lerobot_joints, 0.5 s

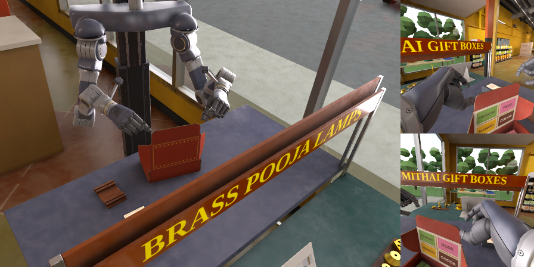R joints 37 27 -33 111 53 -61 13, 542 -102 276, 33 69 -65, 87 4 49, 14, tips 15 26 124, 15 67 125, 6 43 74, -10 40 66, -22 39 60. L joints 43 29 -36 109 58 -62 11, 544 128 280, 33 -69 -64, -87 3 -48, 14, tips 15 -26 125, 15 -67 125, 6 -43 74, -10 -40 66, -21 -39 59. Torso joints 585. Base. Camera 1448 -331 963, -72 35 -60, 39 92 7
{"right_j1.pos": 36.7, "right_j2.pos": 27.3, "right_j3.pos": -33.1, "right_j4.pos": 110.7, "right_j5.pos": 52.6, "right_j6.pos": -61.4, "right_j7.pos": 12.7, "right_grip.pos": 14, "right_thumb_x.pos": 15.1, "right_thumb_y.pos": 26.2, "right_thumb_z.pos": 124.1, "right_index_x.pos": 15.4, "right_index_y.pos": 66.8, "right_index_z.pos": 125.5, "right_middle_x.pos": 6.5, "right_middle_y.pos": 43.1, "right_middle_z.pos": 74.0, "right_ring_x.pos": -9.7, "right_ring_y.pos": 40.2, "right_ring_z.pos": 66.0, "right_little_x.pos": -21.5, "right_little_y.pos": 38.8, "right_little_z.pos": 59.9, "left_j1.pos": 43.3, "left_j2.pos": 29.5, "left_j3.pos": -35.8, "left_j4.pos": 109.3, "left_j5.pos": 58.5, "left_j6.pos": -61.8, "left_j7.pos": 11.0, "left_grip.pos": 14, "left_thumb_x.pos": 14.8, "left_thumb_y.pos": -26.3, "left_thumb_z.pos": 124.6, "left_index_x.pos": 15.2, "left_index_y.pos": -66.8, "left_index_z.pos": 125.2, "left_middle_x.pos": 6.4, "left_middle_y.pos": -43.4, "left_middle_z.pos": 74.1, "left_ring_x.pos": -9.8, "left_ring_y.pos": -40.2, "left_ring_z.pos": 65.9, "left_little_x.pos": -21.3, "left_little_y.pos": -39.1, "left_little_z.pos": 59.4, "t1.pos": 585.5, "forward.pos": 0.0, "left.pos": 0.0, "turn_left.pos": 0.0}

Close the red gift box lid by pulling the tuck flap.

{"right_j1.pos": 35.4, "right_j2.pos": 27.5, "right_j3.pos": -32.7, "right_j4.pos": 110.6, "right_j5.pos": 50.9, "right_j6.pos": -60.0, "right_j7.pos": 16.5, "right_grip.pos": 14, "right_thumb_x.pos": 15.3, "right_thumb_y.pos": 26.2, "right_thumb_z.pos": 124.0, "right_index_x.pos": 15.4, "right_index_y.pos": 66.8, "right_index_z.pos": 125.5, "right_middle_x.pos": 6.5, "right_middle_y.pos": 43.2, "right_middle_z.pos": 74.2, "right_ring_x.pos": -9.5, "right_ring_y.pos": 40.0, "right_ring_z.pos": 66.1, "right_little_x.pos": -21.3, "right_little_y.pos": 38.8, "right_little_z.pos": 60.0, "left_j1.pos": 42.4, "left_j2.pos": 28.8, "left_j3.pos": -35.4, "left_j4.pos": 109.5, "left_j5.pos": 57.1, "left_j6.pos": -60.2, "left_j7.pos": 13.7, "left_grip.pos": 14, "left_thumb_x.pos": 15.0, "left_thumb_y.pos": -26.2, "left_thumb_z.pos": 123.9, "left_index_x.pos": 15.5, "left_index_y.pos": -67.6, "left_index_z.pos": 124.9, "left_middle_x.pos": 6.4, "left_middle_y.pos": -43.3, "left_middle_z.pos": 74.2, "left_ring_x.pos": -9.7, "left_ring_y.pos": -40.3, "left_ring_z.pos": 66.4, "left_little_x.pos": -20.6, "left_little_y.pos": -39.1, "left_little_z.pos": 59.3, "t1.pos": 585.5, "forward.pos": 0.0, "left.pos": 0.0, "turn_left.pos": 0.0}
